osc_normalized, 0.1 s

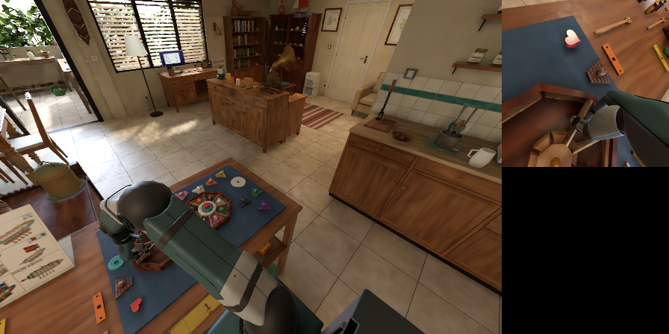R 599 153 896, 19 -56 -80, -9 81 -59, 0, tips 38 50 119, 21 46 120, 5 40 64. Base. Camera 2 112 1650, 57 -55 -61, -70 -72 0

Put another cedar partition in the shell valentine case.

[-0.003, -0.002, -0.017, 0.000, 0.000, 0.000, 1.00, 0.000, 0.000, 0.000, 0.000, 0.000, 0.000, 0.000, 0.000, 0.000, 0.000, 0.000, 0.000]
